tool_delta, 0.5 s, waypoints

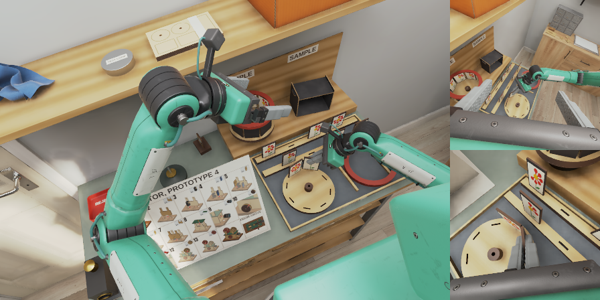R 192 863 514, -61 78 14, 22 0 98, 3. L 22 404 391, 68 56 47, 62 -9 -78, 110. Base. Camera 958, -11 82 56, 99 13 0

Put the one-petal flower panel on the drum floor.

R493500508500500500497 L500500500 B500500500
